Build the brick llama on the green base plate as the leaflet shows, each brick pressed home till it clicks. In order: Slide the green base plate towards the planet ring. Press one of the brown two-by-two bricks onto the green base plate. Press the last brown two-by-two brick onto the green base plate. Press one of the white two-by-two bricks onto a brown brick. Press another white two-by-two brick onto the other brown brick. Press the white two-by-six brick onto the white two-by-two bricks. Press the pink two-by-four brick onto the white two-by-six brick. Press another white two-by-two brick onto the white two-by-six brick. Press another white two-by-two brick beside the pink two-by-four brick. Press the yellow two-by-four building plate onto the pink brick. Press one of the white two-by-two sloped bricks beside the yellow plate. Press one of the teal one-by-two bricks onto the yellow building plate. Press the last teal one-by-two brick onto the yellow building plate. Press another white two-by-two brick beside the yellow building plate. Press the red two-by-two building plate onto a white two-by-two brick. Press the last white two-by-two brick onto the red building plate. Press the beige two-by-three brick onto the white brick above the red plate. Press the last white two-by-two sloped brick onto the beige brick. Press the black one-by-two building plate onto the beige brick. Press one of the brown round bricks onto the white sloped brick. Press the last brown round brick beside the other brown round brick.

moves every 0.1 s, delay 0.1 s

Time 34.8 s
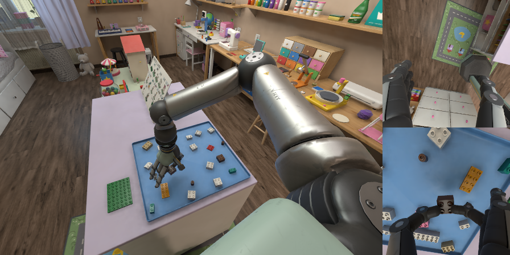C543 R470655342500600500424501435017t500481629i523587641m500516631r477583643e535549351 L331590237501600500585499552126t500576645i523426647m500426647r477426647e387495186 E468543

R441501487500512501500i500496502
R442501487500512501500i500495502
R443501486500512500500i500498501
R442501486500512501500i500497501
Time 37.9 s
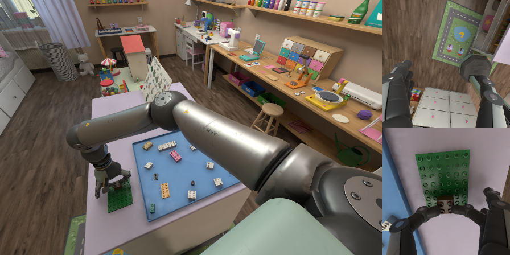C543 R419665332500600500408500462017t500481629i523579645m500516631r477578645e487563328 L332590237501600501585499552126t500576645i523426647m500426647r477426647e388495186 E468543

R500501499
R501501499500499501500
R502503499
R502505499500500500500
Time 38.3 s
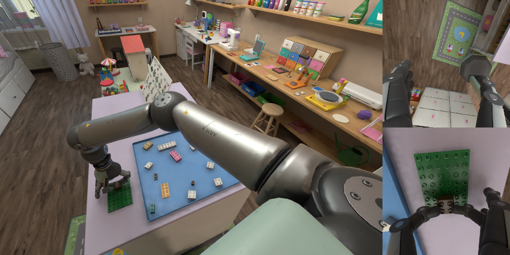C543 R419666332500600500408500461017t500481629i523579645m500516631r477578645e487563328 L332590237501600501585499552126t500576645i523426647m500426647r477426647e388495186 E468543

R502506499
R502508499
hold
hold
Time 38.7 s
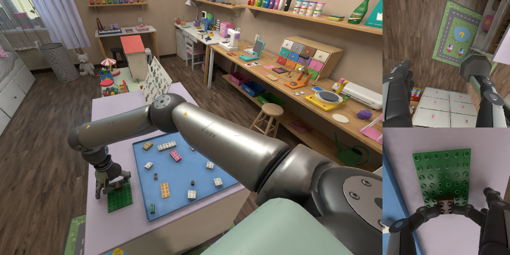C543 R418667332500600500408500461017t500481628i523579645m500516630r477578645e486564328 L331590237501600501585499552126t500576645i523426647m500426647r477426647e387495187 E468543

R502502499t500505498m500492497
R502500499t500502499m500497499
R502498499t500499500m500501500
R502496499
R502493500t500498500
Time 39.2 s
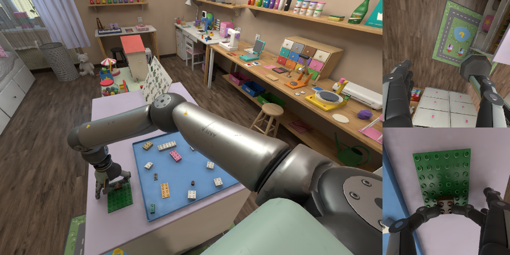C543 R419667331500600500408500461018t500481628i523579645m500516630r477578645e486564328 L332590237501600501585499552126t500576645i523426647m500426647r477426647e388495186 E468543

R503489500i500507496m500503500r500507496
R508486502500501500500i500514492r500514492
R516485504500503500500i500518489r500517489
R532485509500509500500t500499501i500515490r500513491
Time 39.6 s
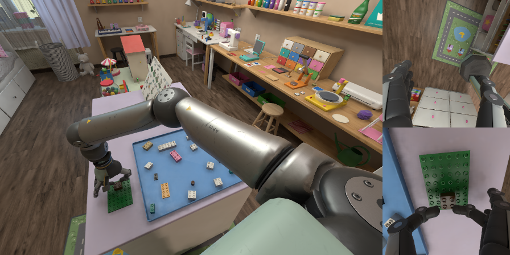C543 R422661332500600500407500463022t500479628i523590638m500519630r477590639e490561332 L332590237501600501585499552126t500576645i523426647m500426647r477426647e388495186 E468543

R546485514500514500500i500511492m500501501r500511491e540487531
R555487517499518500500i500507494r500508494e547481529
R559490517499521500500e551485526
R560494517500523500500r500503498e556495524
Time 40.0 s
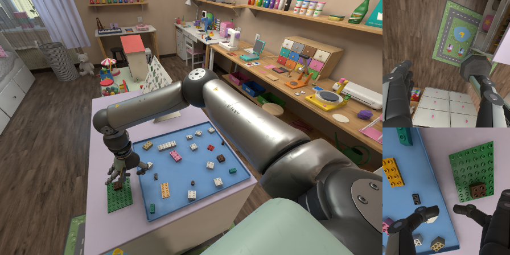C543 R444655339500600500401500489024t500478629i523600631m500520631r477602630e512553345 L332590237501600501585499552126t500576645i523426647m500426647r477426647e388495186 E468543

R560497517500523500500e555501518
R560498518499524500500i500503498e555501513
R561500519499526499500
R562500518499526499500i500504496
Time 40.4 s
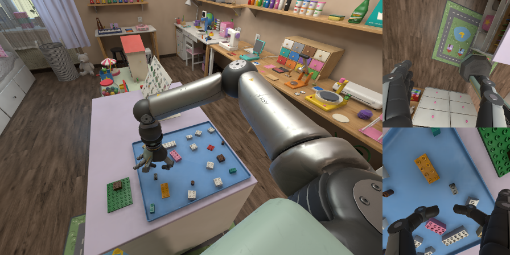C543 R467655346500600500402500521024t500478629i523600632m500520631r477603629e531553351 L331590237501600501585499552126t500576645i523426647m500426647r477426647e388495186 E468543

R561500518500525500500i500502498
R560500518500525500500e556502496
R561500518500526500500e556498492
R560499518500525500500
